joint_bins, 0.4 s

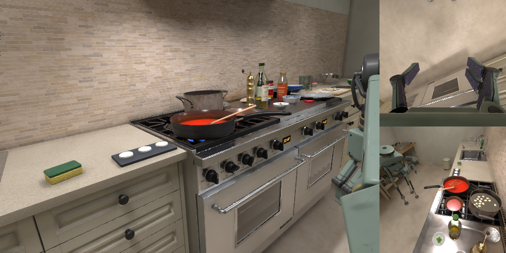R joints -80 112 51 104 52 113 138, 572 118 950, 4 -10 -99, -1 99 -10, 101. Torso joints 435. Base. Camera 233 484 1224, 96 -4 -27, -6 -100 -6

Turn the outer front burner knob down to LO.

136 93 122 95 110 97 134 91 128 128 128 128
